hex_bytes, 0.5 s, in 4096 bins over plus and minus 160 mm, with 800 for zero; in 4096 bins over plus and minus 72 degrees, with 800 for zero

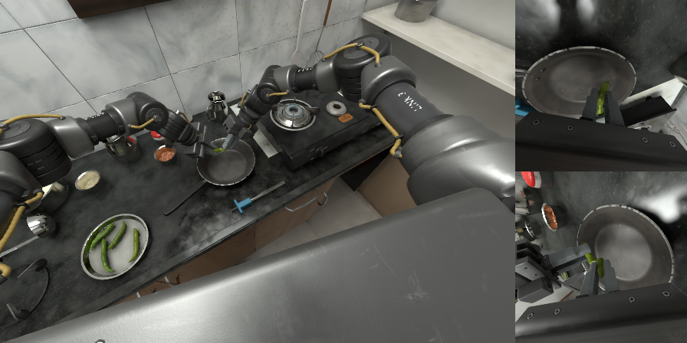R -111 583 476, -56 79 -25, 71 62 35, 11. L -167 601 469, 40 88 25, 9 -31 95, 13. Base. Head -17 58. Camera 681, 0 85 53, 100 0 0

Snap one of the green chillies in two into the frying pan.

8498468667768037FFED18448337D084D87D805E97800800800800800
